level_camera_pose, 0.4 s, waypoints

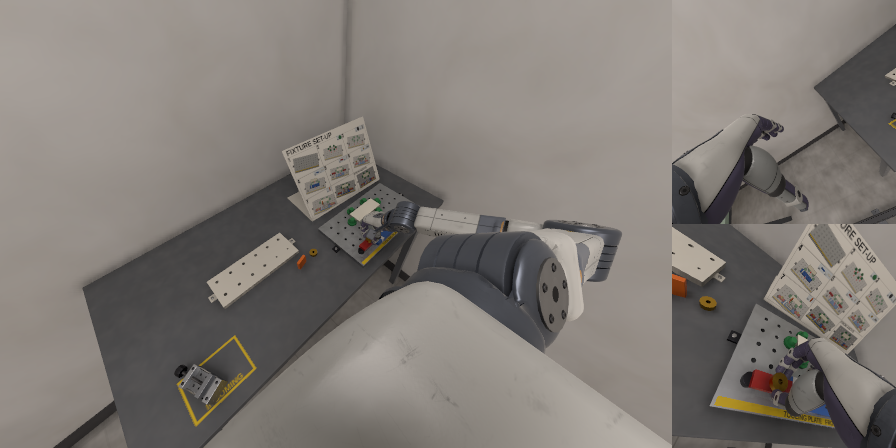R 123 652 483, 1 100 -1, -52 1 85, 22, tips 15 27 124, 24 65 125, 7 64 125, -10 40 60, -21 40 55. L -561 236 -238, 0 100 0, 71 0 -71, 96, tips 15 12 123, 21 -106 124, 4 -106 125, -13 -107 122, -28 -104 102. Base. Head -45 50. Camera 720, 0 77 64, 100 0 0
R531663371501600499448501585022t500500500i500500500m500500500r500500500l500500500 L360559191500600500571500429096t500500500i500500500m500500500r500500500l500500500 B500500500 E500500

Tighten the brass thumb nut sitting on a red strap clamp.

R531663371500600499536501593007t503514496i499493498m499495498r500502496l500501497 L360559190 E501500
